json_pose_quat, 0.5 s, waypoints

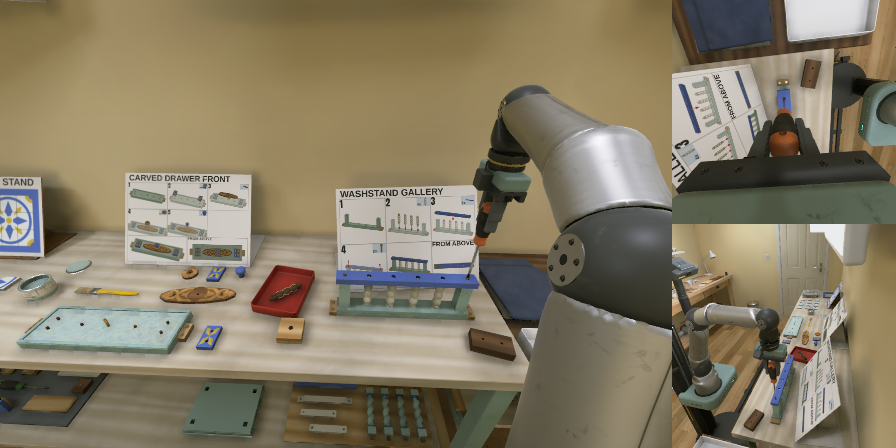R 534 -149 287, 0 0 -100, -100 2 0, 32. Camera 23 153 582, 86 3 -52, 4 -100 0
{"arm": {"position": [0.534, -0.149, 0.287], "rotation": [0.000, -0.699, 0.715, 0.001], "gripper": 0.032}}

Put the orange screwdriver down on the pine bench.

{"arm": {"position": [0.471, -0.135, 0.307], "rotation": [0.003, -0.695, 0.719, 0.000], "gripper": 0.028}}
